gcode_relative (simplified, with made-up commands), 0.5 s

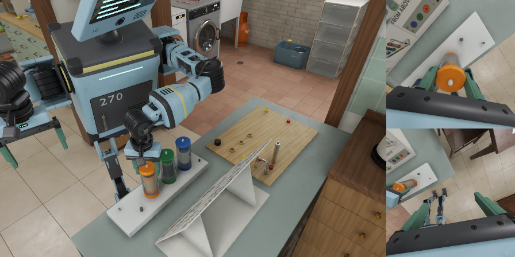R 391 -331 1184, 0 0 -100, 0 -100 0, 110. L 425 -66 975, 0 1 -100, -65 -76 0, 59. Base. Camera 1023 -263 1650, -65 42 -63, 56 83 -2

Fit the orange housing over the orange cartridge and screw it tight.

T2 G91 G1 X0.5 Y1.0 Z-1.7 A-0.5 B0.2 C-56.2 S50.3
